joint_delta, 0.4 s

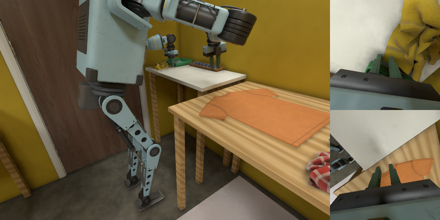R joints 76 51 -72 116 61 -87 -8, 447 -233 902, 18 1 -98, 92 -35 17, 23. L joints 55 29 -30 77 40 -101 -147, 535 322 818, -1 0 -100, -25 97 0, 23. Torso joints 475. Base. Camera -293 -889 1127, 46 77 -44, 84 -54 -6

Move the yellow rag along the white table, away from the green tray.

R500499500499500500500500 L498500496492500510488500 B500500500
